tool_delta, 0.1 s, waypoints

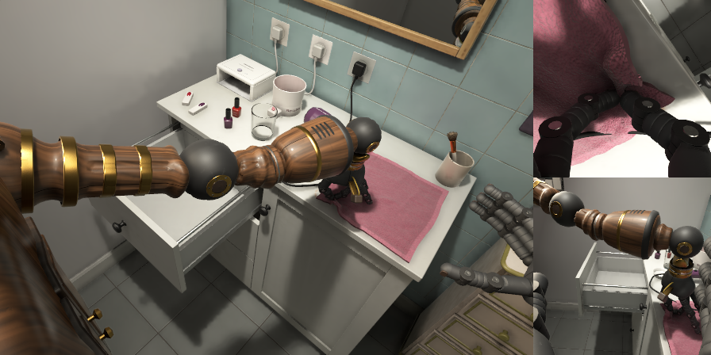R 334 378 278, -78 -1 62, 62 -14 78, 126, tips 0 -75 145, 23 74 147, 0 74 147, -23 74 147. L 239 653 583, 0 99 15, -100 1 -8, 0, tips 0 7 145, 23 -92 137, 0 -9 147, -23 -92 137. Camera 1503, 7 72 69, 100 -9 0

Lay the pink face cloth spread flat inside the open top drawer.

R500500500500500500500i500500500m500500500r500500500 L531500496505516497500t500468478i500511507m500547462r500511507
